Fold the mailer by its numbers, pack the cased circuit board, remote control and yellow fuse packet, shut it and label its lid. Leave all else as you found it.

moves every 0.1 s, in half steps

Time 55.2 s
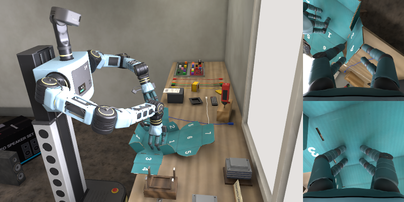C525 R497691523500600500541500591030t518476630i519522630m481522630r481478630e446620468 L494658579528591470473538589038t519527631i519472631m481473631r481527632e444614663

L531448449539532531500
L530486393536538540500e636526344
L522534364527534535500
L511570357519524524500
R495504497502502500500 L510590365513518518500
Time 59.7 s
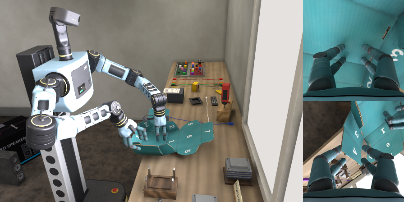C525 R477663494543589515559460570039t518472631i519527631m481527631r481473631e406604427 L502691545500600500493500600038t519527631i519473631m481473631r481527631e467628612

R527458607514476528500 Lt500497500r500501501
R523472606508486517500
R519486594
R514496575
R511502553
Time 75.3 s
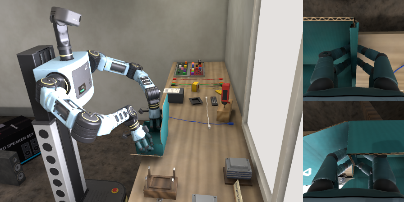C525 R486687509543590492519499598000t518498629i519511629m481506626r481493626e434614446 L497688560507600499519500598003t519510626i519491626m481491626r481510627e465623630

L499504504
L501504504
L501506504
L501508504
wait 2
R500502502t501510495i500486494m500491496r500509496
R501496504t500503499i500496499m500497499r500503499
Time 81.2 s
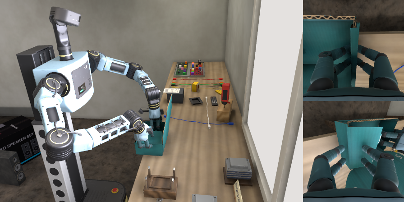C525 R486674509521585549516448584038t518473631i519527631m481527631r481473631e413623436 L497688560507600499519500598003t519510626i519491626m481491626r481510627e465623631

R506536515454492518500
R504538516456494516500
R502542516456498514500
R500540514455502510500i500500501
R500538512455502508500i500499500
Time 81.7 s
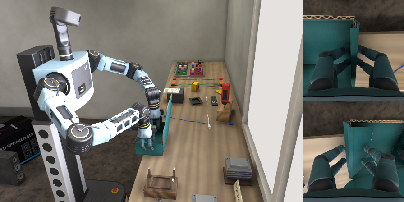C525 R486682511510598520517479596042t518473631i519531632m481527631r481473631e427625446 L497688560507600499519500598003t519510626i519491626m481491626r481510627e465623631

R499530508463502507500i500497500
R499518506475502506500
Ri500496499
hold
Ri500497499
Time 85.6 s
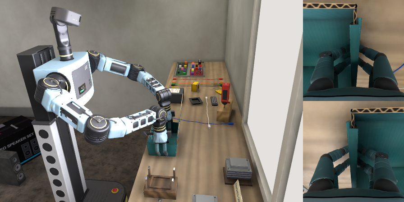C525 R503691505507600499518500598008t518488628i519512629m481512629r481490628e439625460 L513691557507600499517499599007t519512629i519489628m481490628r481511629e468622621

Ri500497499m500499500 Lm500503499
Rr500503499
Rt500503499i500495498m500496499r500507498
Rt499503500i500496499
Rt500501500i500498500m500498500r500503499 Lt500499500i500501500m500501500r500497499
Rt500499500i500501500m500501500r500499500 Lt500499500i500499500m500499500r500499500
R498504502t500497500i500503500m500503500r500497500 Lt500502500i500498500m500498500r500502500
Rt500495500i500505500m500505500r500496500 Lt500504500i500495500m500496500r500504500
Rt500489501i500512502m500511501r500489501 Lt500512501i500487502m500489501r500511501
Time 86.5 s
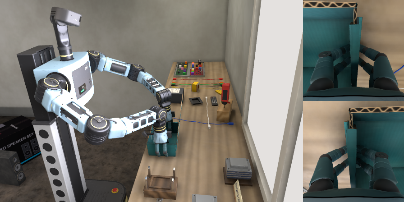C525 R503691506507600499518500598009t519486629i519511628m481513629r481487629e439625460 L513691557507600499517500599008t519513629i519489627m481488628r481513629e468622621

Rt500489502i500517503m500511502r500487502 Lt500512501i500483503m500488502r500513501
Ri500519503m500509501 Lt500509501i500480504m500489502r500510501
Rt500496501i500519503m500506501 L498504500i500480504r500506501
Ri500518503 Lt500502501i500481503m500496501
R498504500t500498500i500515503 Li500482503
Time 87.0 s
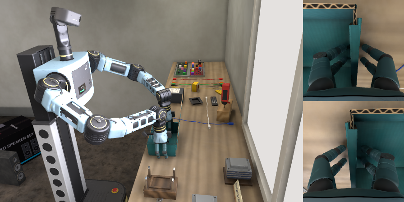C525 R503691506507600499517499598034t519475631i519524629m481525631r481474631e439625460 L513691557507600499517500599033t519526630i519477629m481475630r481526630e468622621

R498504500i500514502r500499500 L498504498i500483503m500498501
R498502500i500512502m500501500 Li500484503
R498494500i500511502 L498496498m500499500
R498482500i500509502 L498484498
R498464500i500505501e507480493 L498466500
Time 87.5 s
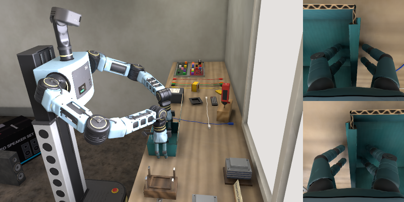C525 R503690506506600499517499598048t519473631i519537632m481527631r481473631e439625460 L513690557506600499517500599048t519527631i519463632m481473631r481526631e468622621

R498444500i500494500 L498446500i500502500
R496434499i500490499 L496434503i500511499
R496430499 L498430502i500512499
R496430488501500504500i500494499 L500430512501500504500i500509499
R496432472502500512500 L504432528502500512500
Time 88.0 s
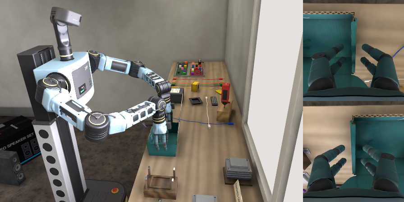C525 R503677505507600499517500598040t519473631i519529631m481527631r481473631e440620457 L512677557507600499517500599040t519527631i519471631m481473631r481526631e470617624

R495448462502500514500 L507448537502500516500
R493476467502500512500 L505476536
R493498477 L503498524
hold
hold
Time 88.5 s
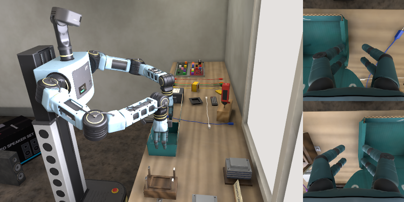C525 R502672499500600500517500598038t519473631i519527631m481527631r481473631e439617455 L514672563500600500517500599038t519527631i519472631m481473631r481526631e470615626

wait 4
R498498500 L496498501
hold
R496498501
hold
hold
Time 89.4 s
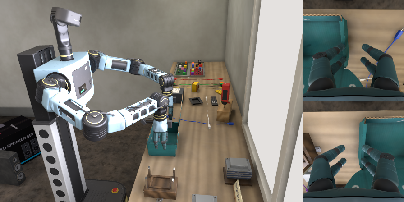C525 R502672499500600500517500598038t519473631i519527631m481527631r481473631e439617454 L513672564500600500517500599038t519527631i519472631m481473631r481526631e470615626

hold
R494504501500498500500 L492504501
R490508501 L486508502500498500500
R490516499 L486516504
R494520499 L492520503
R496524499 L496524503
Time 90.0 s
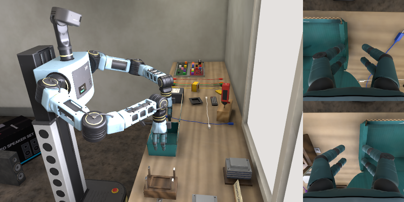C525 R501673499500600500517500599038t519473631i519527631m481527631r481473631e438618454 L512673564500600500516500599038t519527631i519473631m481473631r481526631e469616627

R498528498 L497530505
R497532496 L499534506
R497534496i500500501m500500501 L499536506m500499501
R499534494 L499536506i500500502
Ri500500502 Lm500499502
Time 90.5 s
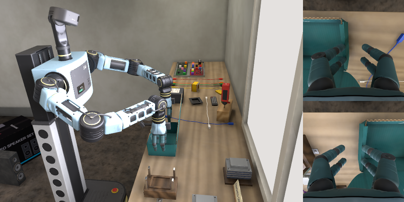C525 R500674499501600503517497599038t519473631i519527630m481527630r481473631e438619454 L512674564500600497516503599038t519527631i519473629m481473630r481526631e469617628

Rm500501502
Ri500500503 Li500500503
Lm500499503
Ri500500503m500501502
R499530496m500501502 Li500499503
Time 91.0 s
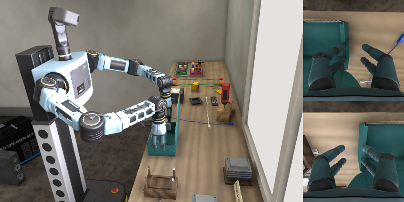C525 R500675499501600504517496599038t519473631i519527630m481527631r481473631e438619454 L512674564500600496516504599037t519527631i519473630m481474631r481526631e469617628

Lm500498502
R500518498 L501520504t500495500i500504501m500499501r500496500
R500496498m500501502 L500498502m500499500
R500470500 L500470500t500497499i500505499m500505499r500496499
R500440502 L500442500t500495498i500512497m500513497r500490497
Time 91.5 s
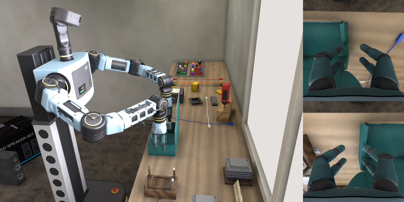C525 R501673499499600502517498599040t519473631i519529633m481528632r481473631e438619454 L512673564499600499516501599031t519522631i519475631m481475631r481523630e469617628

R498430502m500499500 L498434529504506497500t500492498i500516496m500516496r500487497e503464522
R492448501m500499499 L495454579504512497500t500492498i500514496m500514496r500488497
Ri500499498 L495490626502520500500t500503502i500495502m500495502r500506502
R498494502 L500518649502524502500r500509503
Rm500500499 L503540651500524502500t500506502
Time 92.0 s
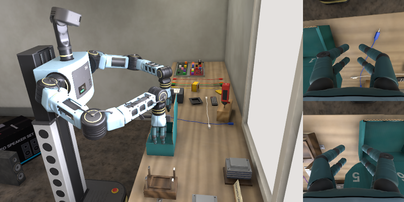C525 R500665499500600500517500599038t519473631i519527632m481527632r481473631e439615453 L512667580500600500525500597021t519520631i519482630m481483630r481518630e465612641

L503558643500524500500
L502574619500520500500
L499586583
L499588549
L497580523
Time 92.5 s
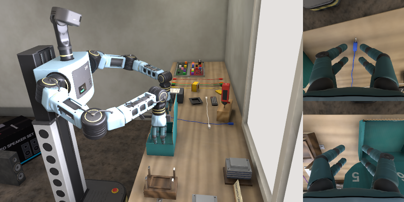C525 R501665499500600500517500599038t519473631i519527631m481527631r481473631e439615453 L513684604499600500537501593028t519522631i519478631m481479631r481521631e456614652

L497562510
L498540502
L498522500
hold
hold
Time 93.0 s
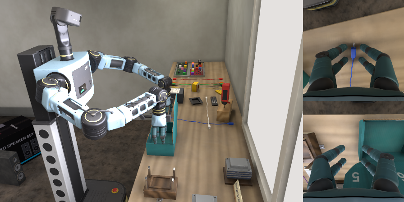C525 R501665499500600500517500599038t519473631i519527631m481527631r481473631e439615453 L513691605500600500537500593028t519522631i519478631m481479631r481521631e455617652

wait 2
L496500499t500495500i500505500m500504500r500495500
L495500497502502498500
Lt500495500i500505500m500504500
Lt500494500i500505500m500504500r500495500
L498500498500500500500t500495500i500505500m500504500r500496500
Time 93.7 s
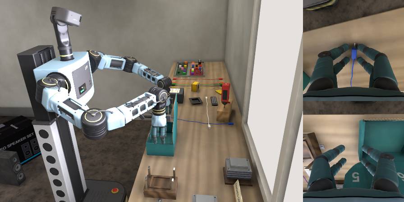C525 R501665499500600500517500599038t519473631i519527631m481527631r481473631e439615453 L512691604500600501538499593016t519516631i519484631m481483631r481516631e455617652

Lt500494500i500505500m500504500r500496500
Lt500494500i500505500m500504500r500495500
Lt500494500i500505500m500504500
Lt500494500i500505500m500504500r500495500
Lt500498499i500504499m500503499r500497499
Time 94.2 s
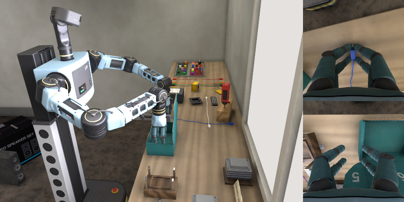C525 R501665499500600500517500599038t519473631i519527631m481527631r481473631e439615454 L512691604500600501538499593003t519508632i519489632m481487631r481511631e455618652

Lt500496497i500508496m500508496r500492496
L498498500t500493496i500512494m500512495r500488494
L498492498t500493496i500512494m500512495r500488494e504492499
L497484494t500495498i500508496m500510496r500490496
L495480478t500498499i500504498m500508497r500492497
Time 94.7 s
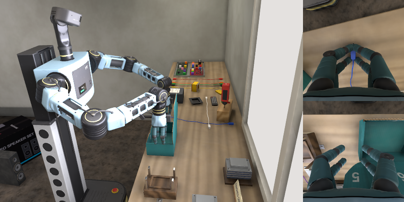C525 R501665499499600500517500599038t519473631i519527631m481527631r481473631e439615454 L512690604500600501538499593000t519504629i519495629m481488631r481510631e455617652

L493478461500498500500i500501500
L488482441500496500500r500491496
L486488427500496500500
L485500421500496500500i500504498r500492497
L486508425
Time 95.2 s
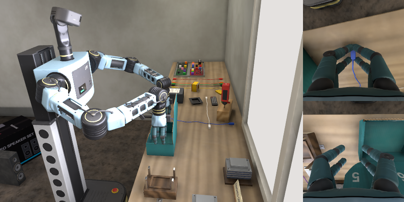C525 R501665499500600500517500599038t519473631i519527631m481527631r481473631e439615454 L510687592500600501536499593000t519504629i519494630m481488631r481511631e459618647

L488516443
L491518463498498500500
L494516483
L497510492
L498506498
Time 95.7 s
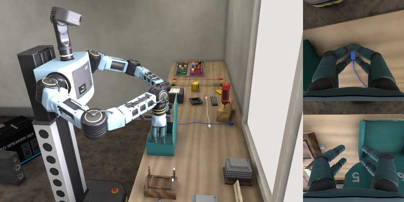C525 R501665499500600500517500599038t519473631i519527631m481527631r481473631e439615453 L509691584500600500534500594000t519504629i519495629m481488631r481511631e461620642

hold
hold
R483456492500528500500 Li500501500m500504499r500496499
R461416483500554500500e486472470 L498500500t500500501i500499500m500499500r500499500
R433400469500576500500 Lt500502500i500498500m500498500r500502500
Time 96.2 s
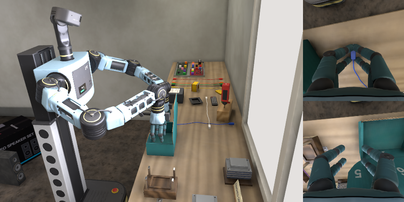C525 R499659498500600500529500596038t519473631i519527631m481527631r481473631e438613451 L509691584500600500534500594000t519504629i519495629m481488631r481511631e461620642

R407414456500582500500e448466432 L498498500t500505500i500496500m500496500r500504500
R388444447500586500500e427470421 L498494500t500515501i500488501m500490500r500511500
R375468441500586502500e408476418 L498486500t499526501i500476502m500482500r500518499
R366488438500586502500e392484422 L498464500t499519502m500488500r500513500
R362496438501586504500e379478426 L496440499t500509501i500488501m500494500
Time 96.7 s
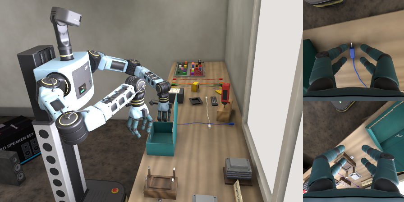C525 R479647489501600500574499567038t519473631i519527631m481527631r481473631e422608435 L509690584500600500534500594028t519523630i519479630m481475631r481524631e461620642

R360498438500586502500e368470435 L480410499r500502500
R369500441501582504500 L460386501
R403500459501558504500 L438374504e491452538
R447500479501532504500 L426368504
L420370505
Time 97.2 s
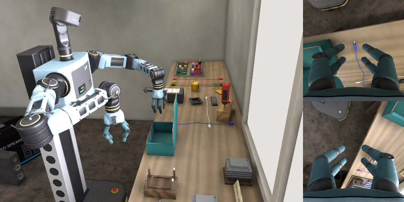C525 R454647477501600500598499518038t519473631i519527631m481527631r481473631e399602425 L501666584501600500534500594040t519528631i519472631m481472631r481528631e459611649

L420370505t500501500
L422370503502500502500
L422366503
L422366503e499444510
L422366505e499430508
